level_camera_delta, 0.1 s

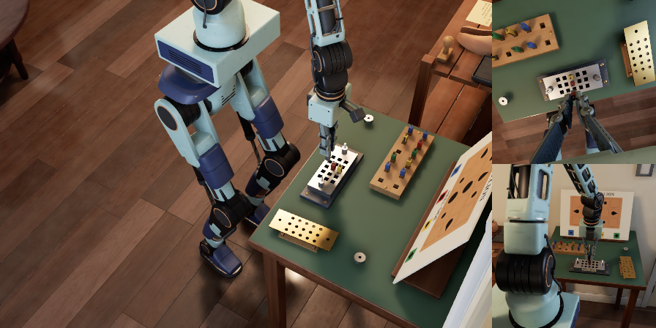R 130 1071 947, 1 100 1, -54 1 -84, 9. Base. Camera 1163, -5 76 64, 100 6 0

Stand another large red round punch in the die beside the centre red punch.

R499519500500500500491 B500500500
